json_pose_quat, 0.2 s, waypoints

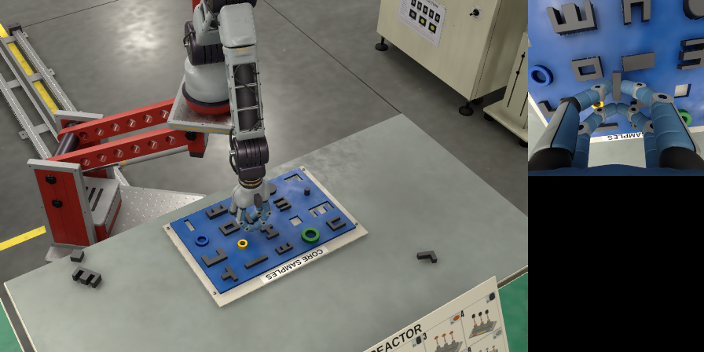R 458 -423 57, 1 1 -100, 83 55 1, 6, tips 19 -10 146, 18 13 146, -18 6 143, -18 -5 143. Base. Camera 644 -1684 1443, -9 72 -69, 99 13 1
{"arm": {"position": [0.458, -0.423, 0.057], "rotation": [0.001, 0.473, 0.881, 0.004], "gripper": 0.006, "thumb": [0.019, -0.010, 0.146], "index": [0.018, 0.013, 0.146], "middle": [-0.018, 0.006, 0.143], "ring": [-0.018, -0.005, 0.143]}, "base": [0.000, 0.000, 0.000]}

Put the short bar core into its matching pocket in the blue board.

{"arm": {"position": [0.394, -0.428, 0.058], "rotation": [-0.002, 0.452, 0.892, 0.003], "gripper": 0.000, "thumb": [0.019, 0.005, 0.139], "index": [0.018, -0.008, 0.136], "middle": [-0.018, -0.008, 0.136], "ring": [-0.018, 0.009, 0.136]}}
